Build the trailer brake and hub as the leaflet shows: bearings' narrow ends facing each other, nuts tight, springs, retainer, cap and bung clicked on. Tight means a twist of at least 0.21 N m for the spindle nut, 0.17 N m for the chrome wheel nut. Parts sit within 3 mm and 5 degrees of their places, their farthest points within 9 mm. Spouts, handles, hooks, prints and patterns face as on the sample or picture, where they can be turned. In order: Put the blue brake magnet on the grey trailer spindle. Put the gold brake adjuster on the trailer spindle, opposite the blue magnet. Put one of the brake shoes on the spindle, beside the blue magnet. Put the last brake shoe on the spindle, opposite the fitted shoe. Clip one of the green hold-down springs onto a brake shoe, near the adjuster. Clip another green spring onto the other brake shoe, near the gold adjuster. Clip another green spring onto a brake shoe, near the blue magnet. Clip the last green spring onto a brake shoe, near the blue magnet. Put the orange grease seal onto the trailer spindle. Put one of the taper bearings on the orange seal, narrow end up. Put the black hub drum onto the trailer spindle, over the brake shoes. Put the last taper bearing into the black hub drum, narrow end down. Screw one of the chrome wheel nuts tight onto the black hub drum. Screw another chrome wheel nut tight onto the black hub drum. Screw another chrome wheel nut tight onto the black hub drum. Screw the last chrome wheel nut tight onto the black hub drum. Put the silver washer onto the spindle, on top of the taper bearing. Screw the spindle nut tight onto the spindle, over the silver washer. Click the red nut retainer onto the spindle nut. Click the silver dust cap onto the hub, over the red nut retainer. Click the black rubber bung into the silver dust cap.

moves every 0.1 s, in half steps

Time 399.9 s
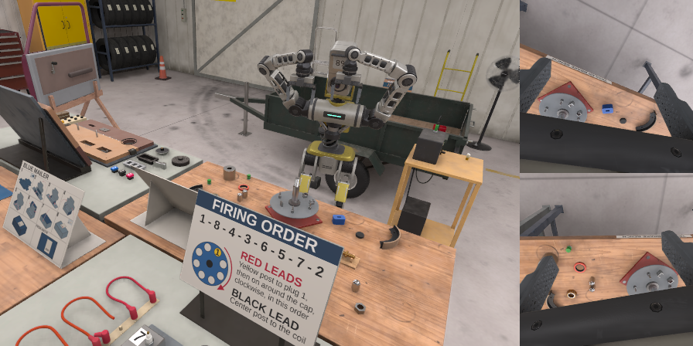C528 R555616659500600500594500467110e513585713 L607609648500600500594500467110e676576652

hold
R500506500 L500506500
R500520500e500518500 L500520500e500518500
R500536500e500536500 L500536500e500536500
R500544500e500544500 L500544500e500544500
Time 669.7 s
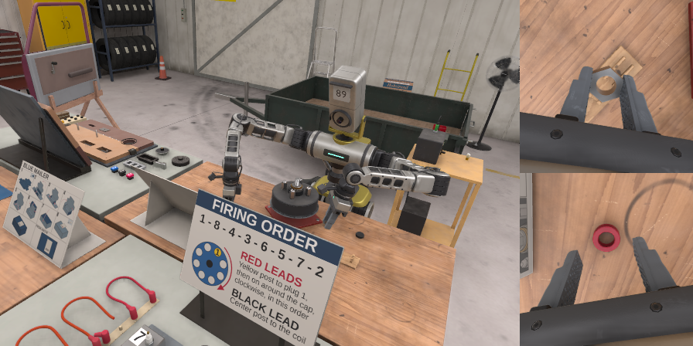C528 R479707549500600500507500600054e483635619 L569679497474597500502500600030e656634498

L467464596
L467466596
L467466596500502500500
L467466596
L467464596502504500500
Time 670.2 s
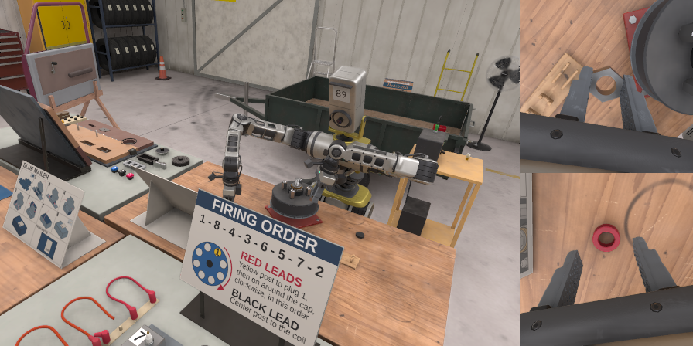C528 R479707549500600500507500600054e483635619 L560670523474597500504501600030e644624501

L469466596
L467468594500502500500
L467470596500502500500e441458534
L467478596e440460538
L467486592500502502500
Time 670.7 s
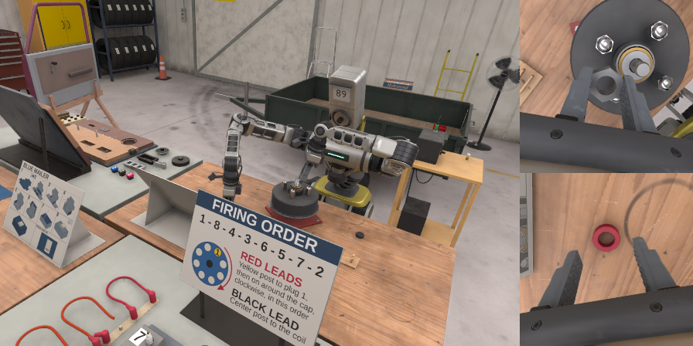C528 R479707549500600500507500600054e483635619 L551662550474597501506500600030e628613510

L475502571
L486514546502502500500
L494516521502502500500
L497512506
L500506500
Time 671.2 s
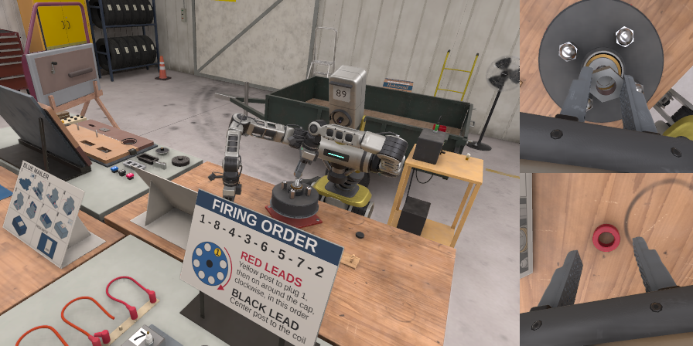C528 R479707549500600500507500600054e483635619 L548665559474596502507500600030e620612514

hold
hold
L498510498
L498518498
L500520500
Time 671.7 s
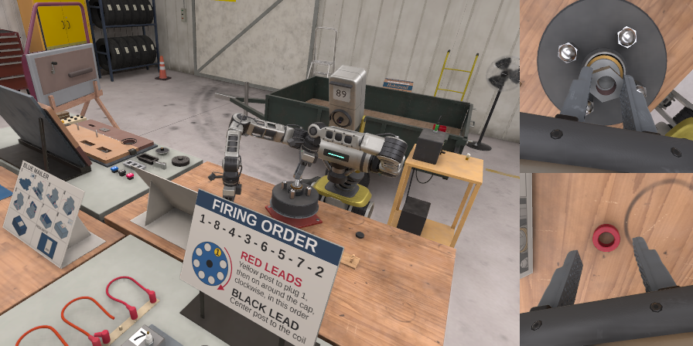C528 R479707549500600500507500600054e483635619 L548668558474596502507500600030e620612514

L500518500
L500524500
L500532500
L500528500
L500518500
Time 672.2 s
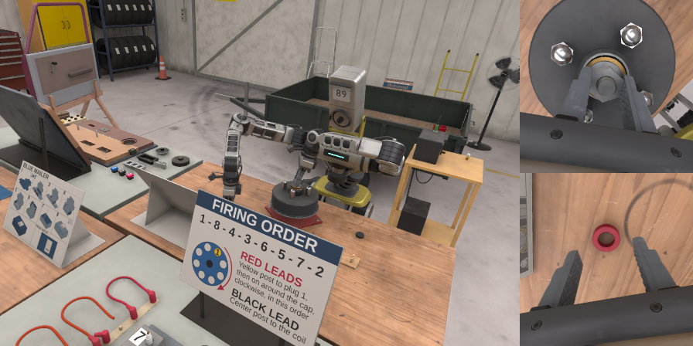C528 R479707549500600500507500600054e483635619 L548674559474597502507500600030e618615513

hold
hold
L500510498500500500512
hold
hold
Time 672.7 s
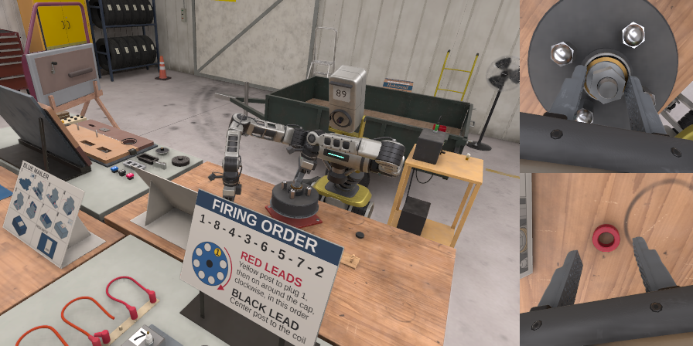C528 R479707549500600500507500600054e483635619 L548675558474597502507500600042e618615512

hold
L500496500500500498500
L500492500500500488500
L502488500498496477500
L504488501499478471500
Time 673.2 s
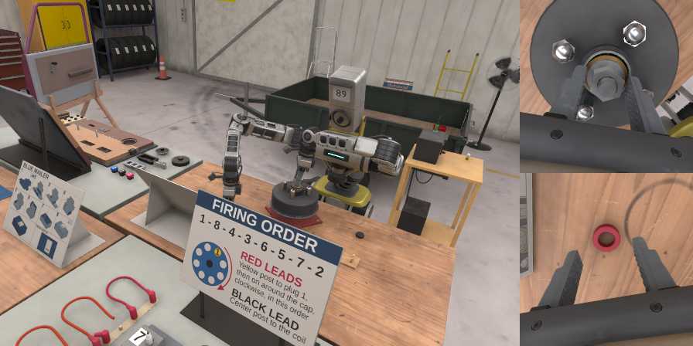C528 R479707549500600500507500600054e483635619 L548673558486599500504500600042e615615514

L504492501501458472500
L502498500503440482500
L502500500502428490500e496476524
L502500500501424496500
L500500500502424498500
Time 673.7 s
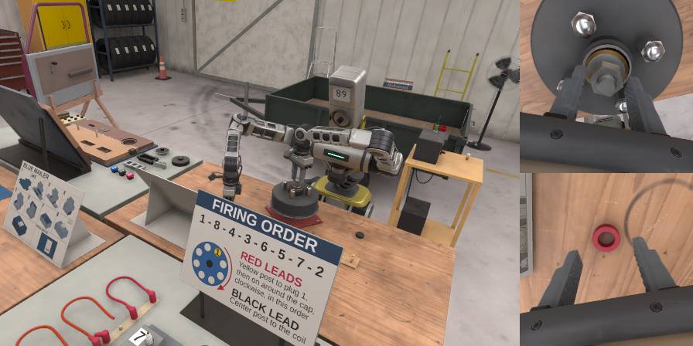C528 R479707549500600500507500600054e483635619 L549673559499600499445500583042e611609522

L500500500502424498500
L500500500502422498500
L500500500500422498500
L500500500500424500500
L500502500500424500500
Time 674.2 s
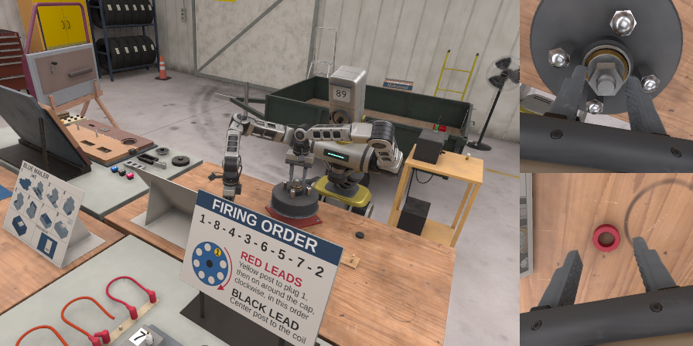C528 R479707549500600500507500600054e483635619 L549673559500600500403500524042e612604526

L500502500500424500500
L500500500500426500500e507474530
L500500500500428500500
L500502500500442500500
L500502500500460500500
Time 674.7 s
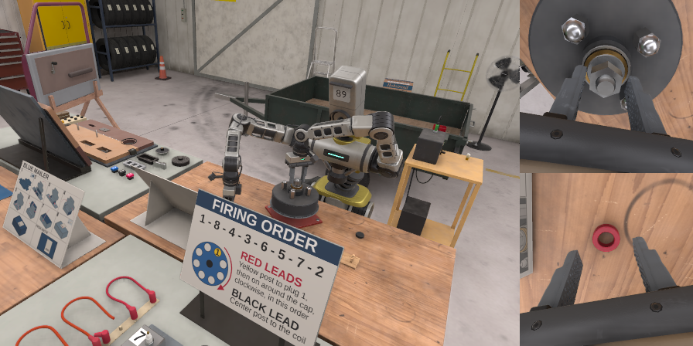C528 R479707549500600500507500600054e483635619 L549673559500600500407500462042e613598533

L500506500500478500500
L500508500500492500460
L500506500500500500460
L500502500500502500461
hold
hold
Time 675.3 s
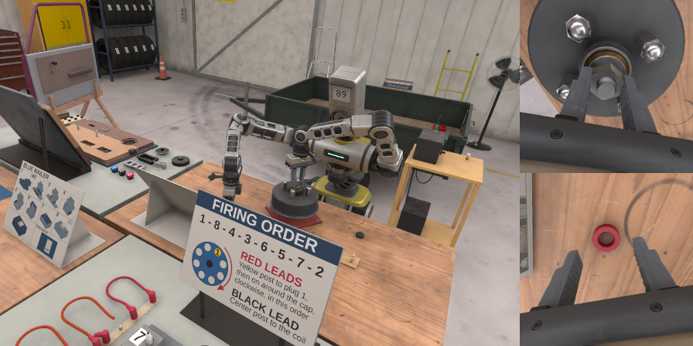C528 R479707549500600500507500600054e483635619 L549674559500600500410500456030e613597534

hold
L500502500500526500500
L500502500500554500500
L500502500500580500500
L500502500500600500500
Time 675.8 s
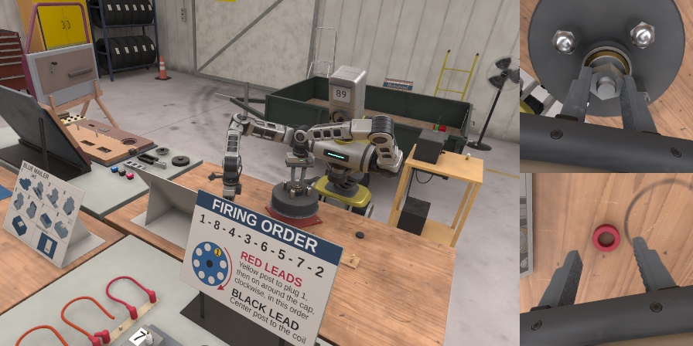C528 R479707549500600500507500600054e483635619 L549674559500600500400500502030e613600530

L500502500500608500500
L500502500500610500500
L500502500500610500500
L500502500500610500500
L500502500500612500500
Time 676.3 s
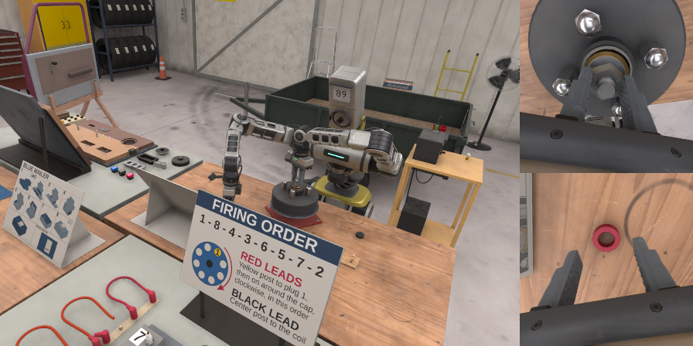C528 R479707549500600500507500600054e483635619 L549675559500600500451500587030e610610522

L500502500500610500500
L500502500500610500500e493528482
L500502500500610500500
L500502500500610500500
L500502500500610500500
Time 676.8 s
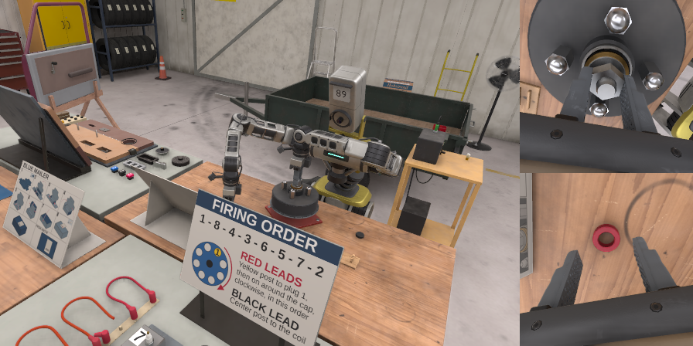C528 R479707549500600500507500600054e483635619 L549675559500600500551500586030e608619517

L500502500500608500500
L500502500500608500500
L500502500500610500500
L500502500500610500500e493522495
L500502500500610500500
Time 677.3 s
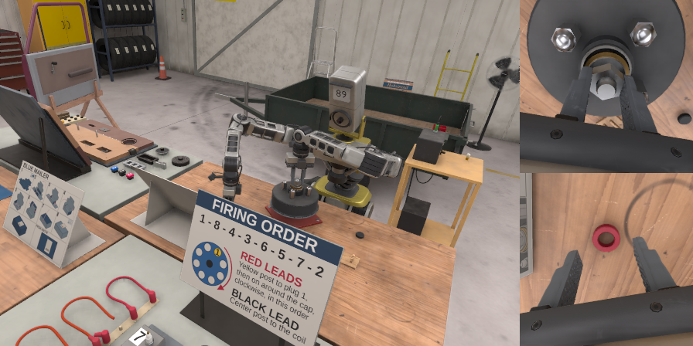C528 R479707549500600500507500600054e483635619 L549675559500600500600500500030e606626514

L500502500500610500500
L500502500500608500500
L500502500500608500500
L500502500500610500500
L500502500500610500500e496510499
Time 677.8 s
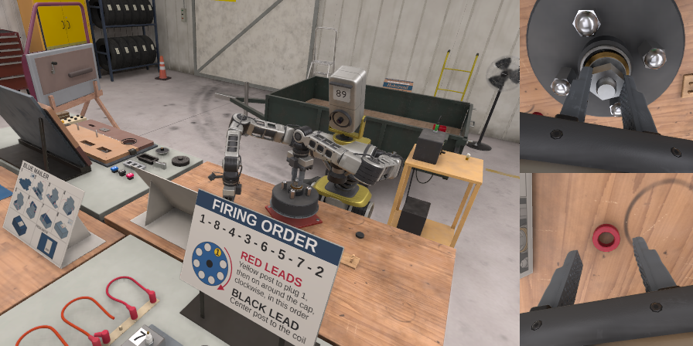C528 R479707549500600500507500600054e483635619 L549675559500600500550500413030e603633513

L500502500500610500500e502494500
L500502500500606500500
L500502500500586500500
L500502500500562500500
L500502500500534500500
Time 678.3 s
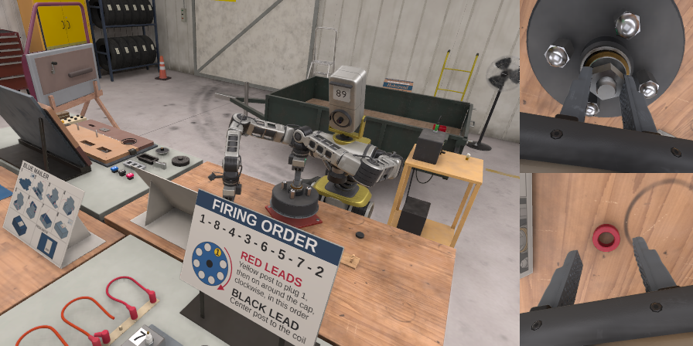C528 R479707549500600500507500600054e483635619 L549675559500600500474500403030e603635513

hold
hold
L500502500500500500511
hold
hold
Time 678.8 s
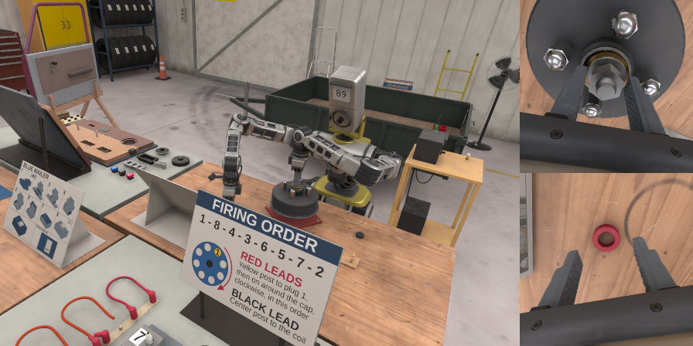C528 R479707549500600500507500600054e483635619 L549675559500600500472500404041e603635513

hold
L500500500500494500500
L500498500500472500500
L500498500500446500500e506482501
L498498500500420500500
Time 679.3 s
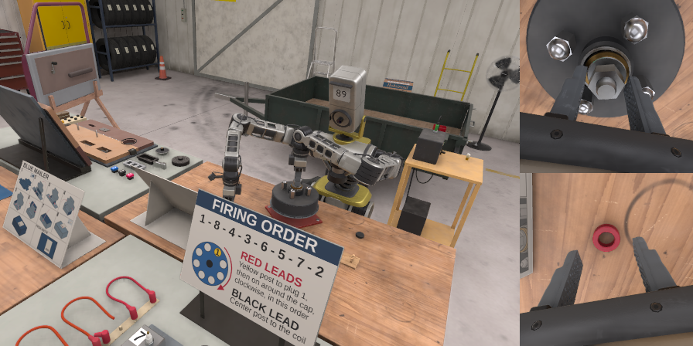C528 R479707549500600500507500600054e483635619 L549675559500600500501500400041e603633513

L500498500500398500500
L500500500500390500500
L500500500500388500500
L500500498500388500500e511472504
L500500498500388500500
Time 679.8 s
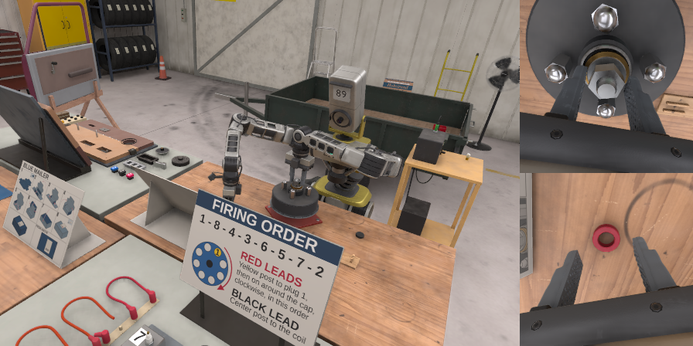C528 R479707549500600500507500600054e483635619 L549675558500600500587500451041e605627514

L500500500500388500500
L500500502500388500500
L500500500500388500500
L500498500500388502500e512468510
L500500500500388502500
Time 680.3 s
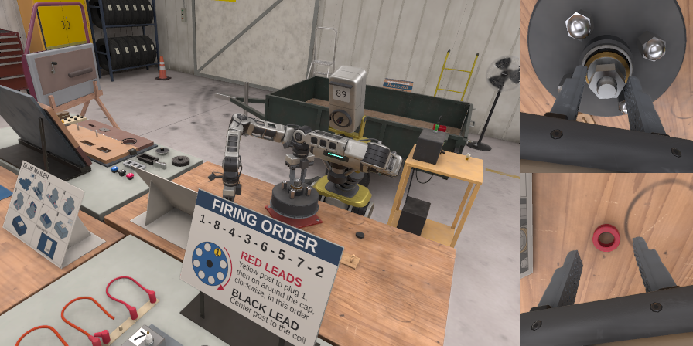C528 R479707549500600500507500600054e483635619 L549675558500600500585500553041e608619516

L500500500500388500500
L500500500500388500500e509466518
L500500500500388500500
L500500500500388500500
L500500500502388500500
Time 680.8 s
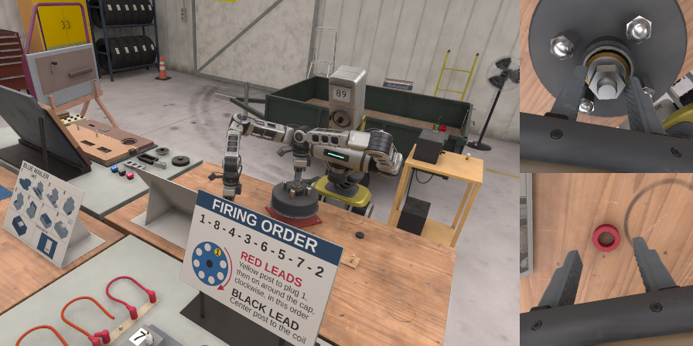C528 R479707549500600500507500600054e483635619 L549675558500600500495500600041e610611521

L500500500502388500500e509464528
L500500500500388500500
L500498500500388500500
L500498500500390500500
L500500500500390500500
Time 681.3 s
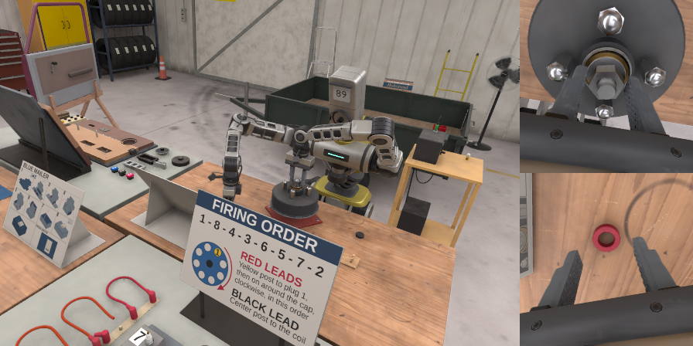C528 R479707549500600500507500600054e483635619 L549675558500600500410500544041e613601529

L500500500500392500500
L500500500500406500500
L500502500500428500500e502478535
L500500500500456500500
L500500500500478500460
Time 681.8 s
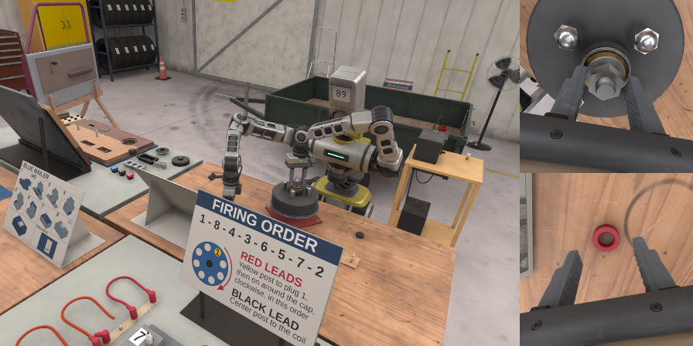C528 R479707549500600500507500600054e483635619 L549675558500600500403500477041e614595538

hold
hold
hold
L498500500500504500500
L500500500500526500500
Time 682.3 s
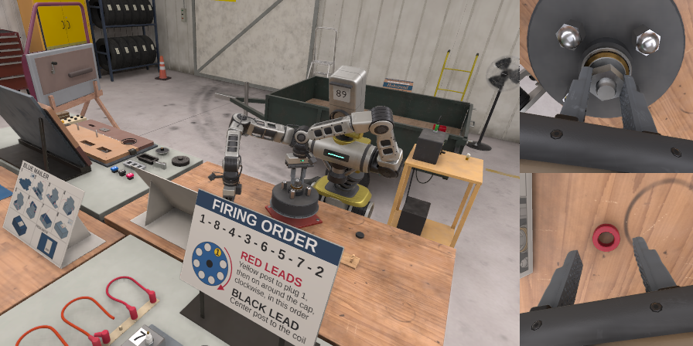C528 R479707549500600500507500600054e483635619 L549675558500600500402500479030e614595538

L500502500500554500500
L500502500500582500500
L500502500500602500500
L500502500500610500500
L500502500500612500500
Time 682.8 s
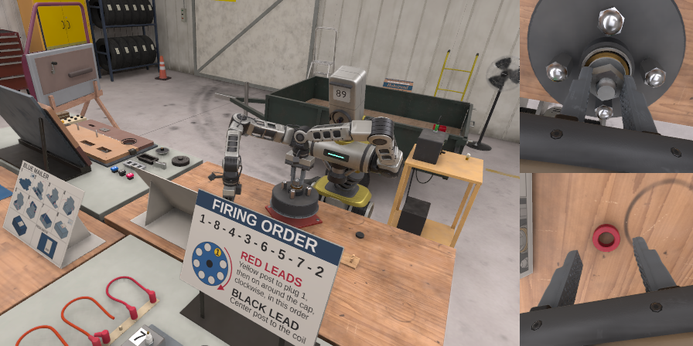C528 R479707549500600500507500600054e483635619 L549675558500600500421500561030e612601529

L500502500500612500500
L500502500500612500500e493532472
L500502500500612500500
L500502500500612500500
L500502500500612500500
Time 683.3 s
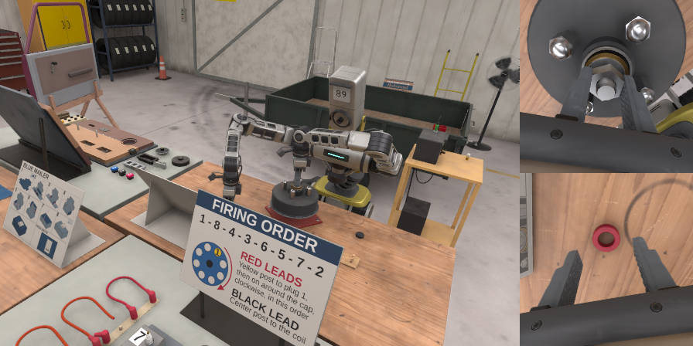C528 R479707549500600500507500600054e483635619 L549675559500600500516500599030e610611521

L500502500500610500500
L500502498500610500500e493528482
L500502498500612500500
L500502498500612500500
L500502498500612500500
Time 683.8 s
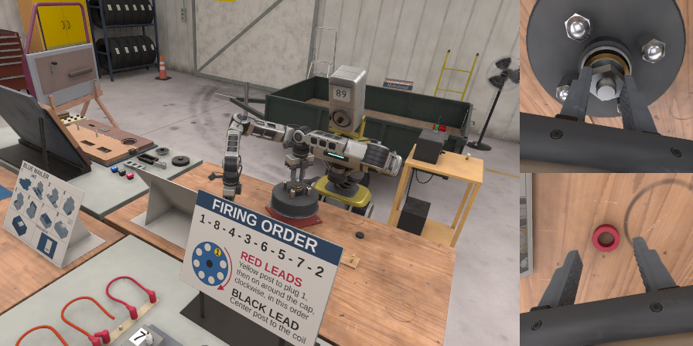C528 R479707549500600500507500600054e483635619 L549675559500600500594500534030e607620516

L500502498500612502500
L500502498500612500500
L498502498500612500500e495522493
L498502498500612502500
L498502498500612500500
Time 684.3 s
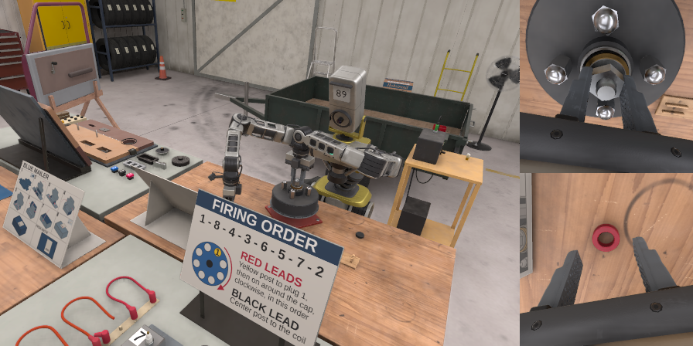C528 R479707549500600500507500600054e483635619 L549675559500600500575500434030e605627514

L498502498500612500500
L498502498500610500500
L498502498500610500500
L498502500502612500500
L498502500500608500500
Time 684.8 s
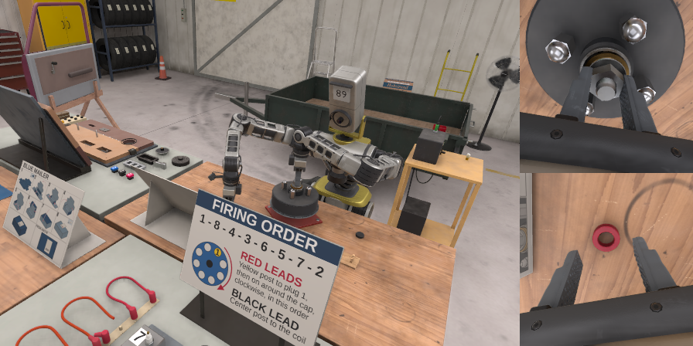C528 R479707549500600500507500600054e483635619 L549675559500600500480500402030e603634513

L498502500500588500500
L498502500502564500500e498506500
L498502500500534500500
L498502500500512500500
hold
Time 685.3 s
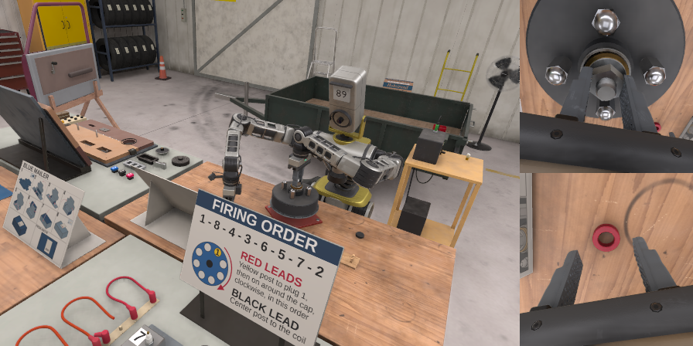C528 R479707549500600500507500600054e483635619 L549675558500600500442500418030e603636513

hold
L498502500500498500511
hold
hold
hold
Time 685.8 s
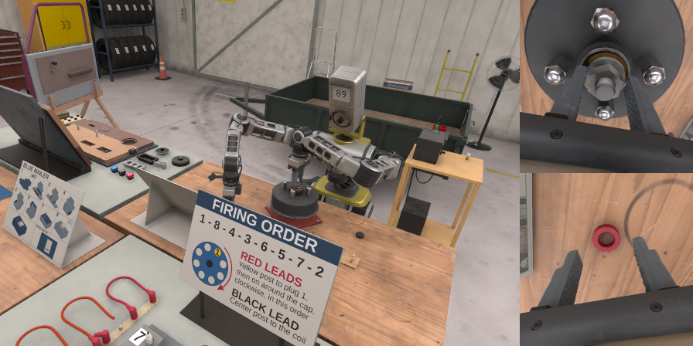C528 R479707549500600500507500600054e483635619 L549675558500600500443500418041e603636513

L500498502500496500500
L500498502500474500500
L500498500500446500500
L500498500502418500500
L500500500502398500500
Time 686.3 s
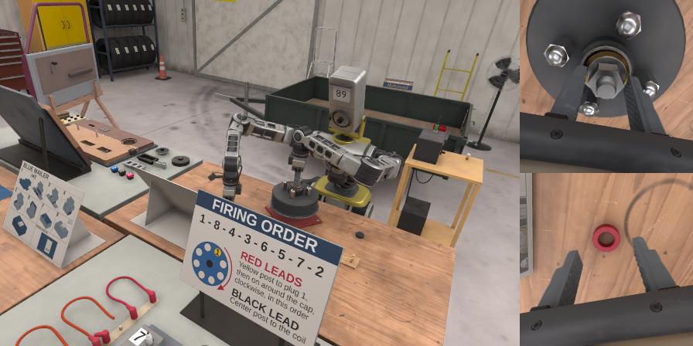C528 R479707549500600500507500600054e483635619 L549675559500600500488500401041e603634513

L500500500500390500500
L500500500500388500500
L500500500500388500500e509472504
L500500500500388500500
L500500500500388500500
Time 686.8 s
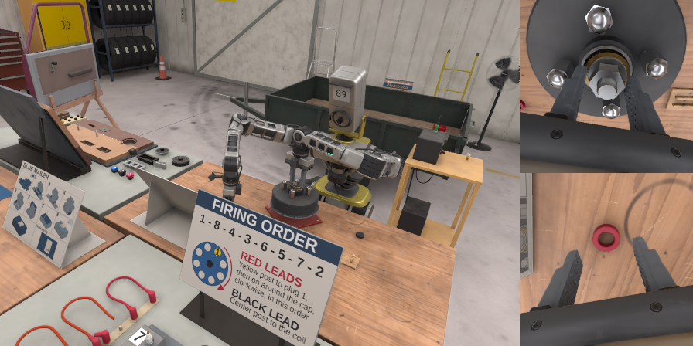C528 R479707549500600500507500600054e483635619 L549675559500600500581500441041e605628514

L500500500500388500500
L500500498500388500500
L500498500502388500500e511470508
L500500500502388500500
L500500500500388500500
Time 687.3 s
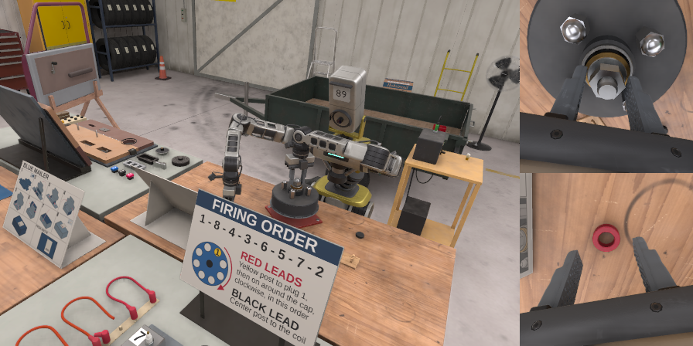C528 R479707549500600500507500600054e483635619 L549675558500600500590500543041e607621516

L500500500500388500500
L500500500500388500500e509466516
L502500500500388500500
L500500500500388500500
L500500500500388500500
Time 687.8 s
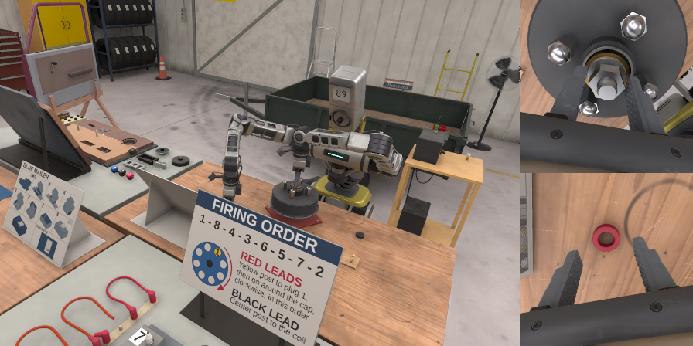C528 R479707549500600500507500600054e483635619 L549675558500600500506500600041e610612520

L500500500500388500500e510464526
L500500500500390500500
L500498500500390500500
L500500500500388500500
L500500500500390500500
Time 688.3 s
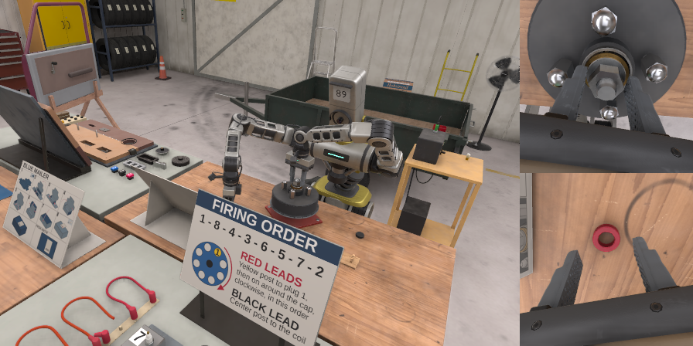C528 R479707549500600500507500600054e483635619 L549675558500600500416500554041e612603528

L500500500500408500500
L500500500500428500500e505476529
L500500500500456500500
L500500500500480500460
L500500500500492500500
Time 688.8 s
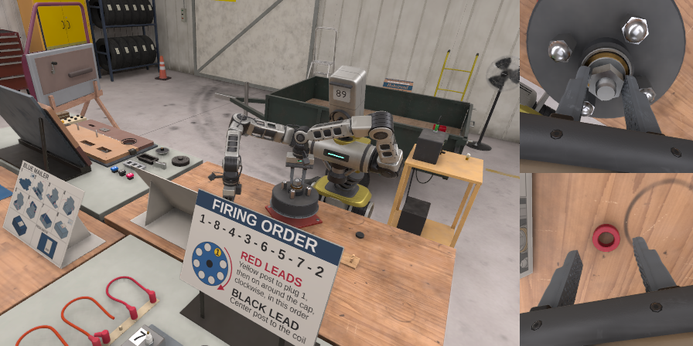C528 R479707549500600500507500600054e483635619 L549675558500600500400500508030e613598534

hold
hold
L500500500500506500500
L500500500500528500500
L500502500500554500500
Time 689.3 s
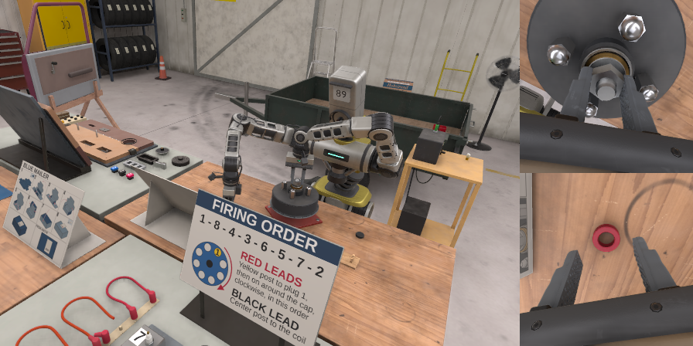C528 R479707549500600500507500600054e483635619 L549675558500600500403500523030e613599533

L500502500500582500500
L500502500500604500500
L500502500500612500500
L500502500500612500500
L500502500500614500500e492532474
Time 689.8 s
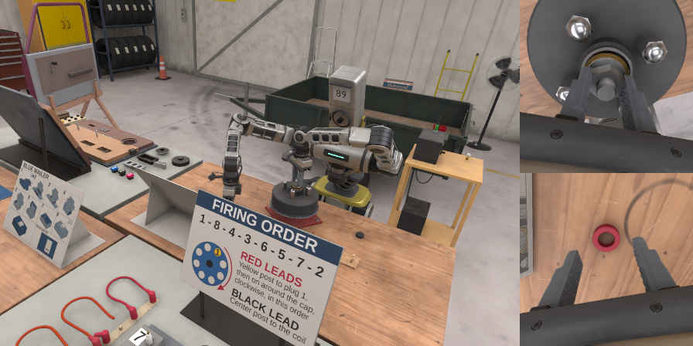C528 R479707549500600500507500600054e483635619 L549675559500600500466500594030e611607524

L500502500500614500500
L500502500500614500500
L500502500500614500500
L500502498500614500500
L500502498500614500500e493528484
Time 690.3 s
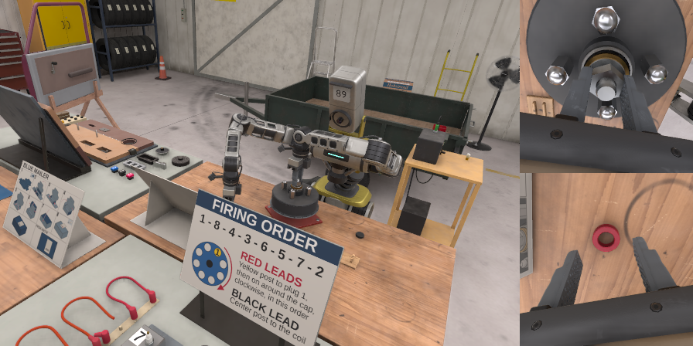C528 R479707549500600500507500600054e483635619 L549675559500600500567500574030e608617518

L500502498500614500500
L500502498500614500500
L500502498500614500500
L500502498500614500500
L500502498500614500500
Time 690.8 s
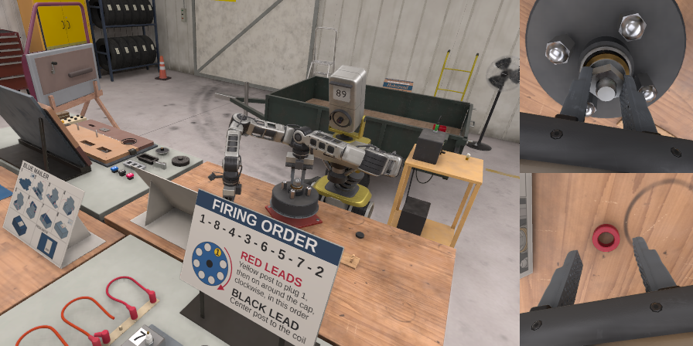C528 R479707549500600500507500600054e483635619 L549675559500600500597500475030e606625514

L498502498500614500500e495520495
L498502498500614500500
L498502498500612500500
L498502498500612500500
L498502498500614500500
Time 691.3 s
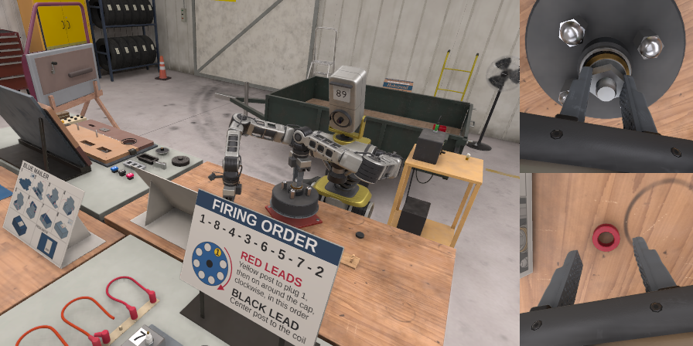C528 R479707549500600500507500600054e483635619 L549675559500600500523500403030e604632513

L498502500500614500500
L498502500500610500500
L498502500500590500500
L498502500500566500500
L498502500500536500500
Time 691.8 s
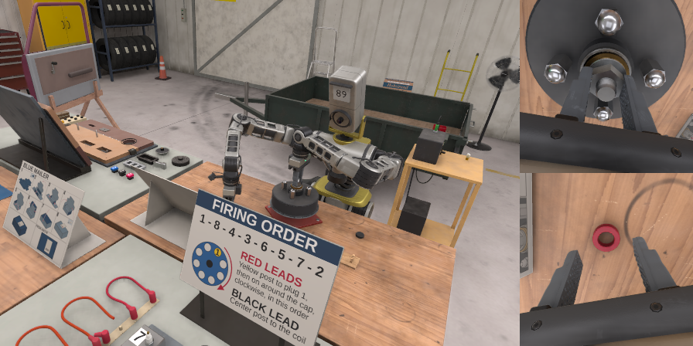C528 R479707549500600500507500600054e483635619 L549676558500600500444500417030e602637513

hold
hold
L498502500500500500511
hold
hold
hold
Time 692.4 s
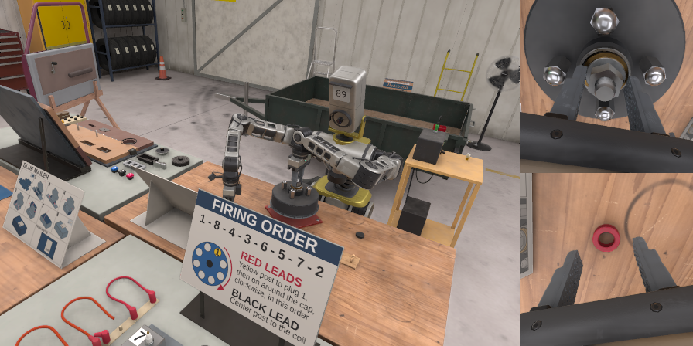C528 R479707549500600500507500600054e483635619 L549676558500600500443500418041e602637513

L500500502500494500500
L500498502500472500500
L500498500500446500500
L500498498500420500500e508480499
L500498500500400500500
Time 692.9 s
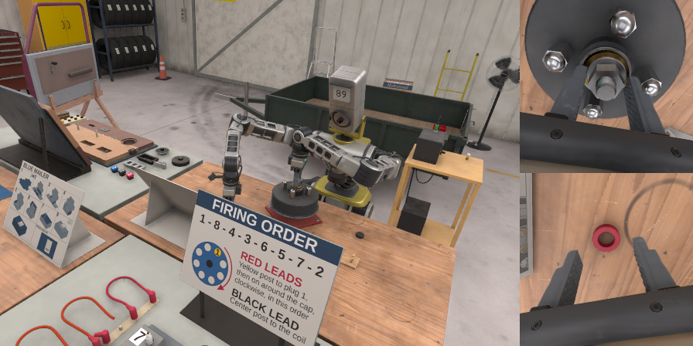C528 R479707549500600500507500600054e483635619 L549675558500600500478500403041e603635513

L500500500500390500500
L500500500502388500500
L502500500502388500500
L500500500500388500500e509472506
L500500500500388500500
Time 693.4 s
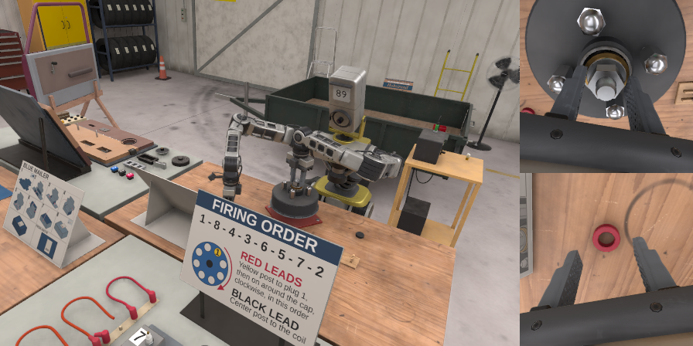C528 R479707549500600500507500600054e483635619 L549676559500600500574500433041e605629514

L500500500500388500500
L500500500500388500500
L500498500500388500500
L500500500500388500500
L500500500500388500500e510466512
